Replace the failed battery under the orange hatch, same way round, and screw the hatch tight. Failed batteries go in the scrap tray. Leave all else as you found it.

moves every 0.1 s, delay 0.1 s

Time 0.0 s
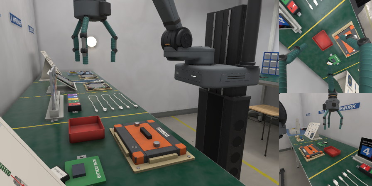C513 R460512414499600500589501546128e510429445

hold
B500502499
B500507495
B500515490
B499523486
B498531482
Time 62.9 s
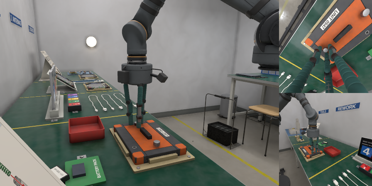C513 R498562409500600500508500400027e533445390

R500500499500555500500
R500500500500556500500
R500500500500555500500
R500500500501555500500
R500500500501555500500
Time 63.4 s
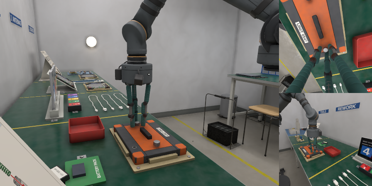C513 R498562409500600500418500443027e533446388

R500500500500555500500
R500500500500555500500
R500500500500555500500
R500500500501555501500
R500500500501555500500
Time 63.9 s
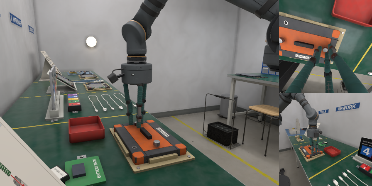C513 R498562409500600500410500543027e534448385

R500500500500555500500
R500500500500555500500
R500500500500551500500
R500500499500532500500
hold
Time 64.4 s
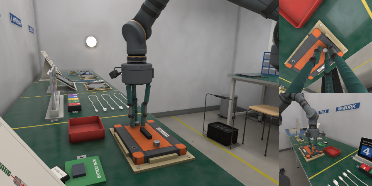C513 R498562409500600500485500599027e535449384

R500500500501502500500
R500500501500500500479
hold
hold
hold
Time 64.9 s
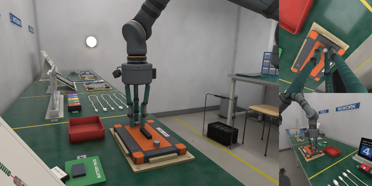C513 R498562409500600500489500599019e535449384

hold
hold
hold
hold
hold
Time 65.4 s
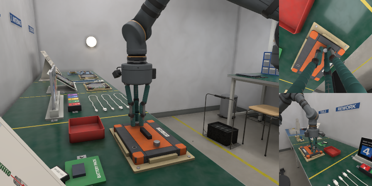C513 R498562409500600500489500599017e535449384

hold
R500500500500496500500
R500500500500477500500
R500500500500456500500e500500500
R500500500500447500500
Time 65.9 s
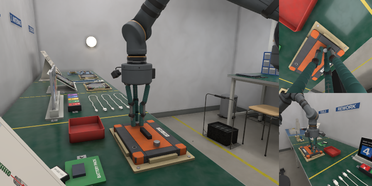C513 R498562409500600500465500594016e535449384

R500500500500445500500
R500500500500445500500
R500500500500445500500
R500500500500445500500
R500500500500445500500
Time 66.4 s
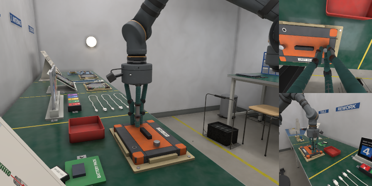C513 R498562409500600500402500517016e534447386

R500500500500445500500
R500500500500444500500
R500500501500445500500
R500500501500445500500
R500500501501445500500
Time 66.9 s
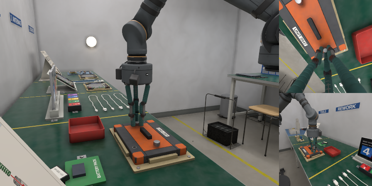C513 R498562409500600500436499423016e533445389

R500500501501445500500
R500500501500444500500
R500500501500445499500
R500500501501445500500
R500500501501445500500
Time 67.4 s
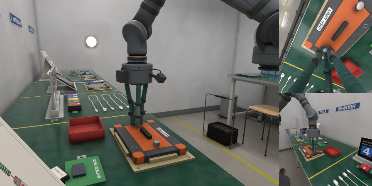C513 R498562409500600500534500406016e533444391

R500500501500445499500
R499500501500445499500
R499500500500444500500
R500500500500444500500
R500500500501445500500
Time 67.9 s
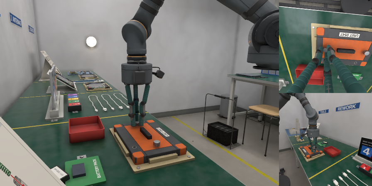C513 R498562409500600500598500482016e533443394

R500500500500449500511
R500500500500468500500
R500500500500489500500
hold
R499500500500504500500
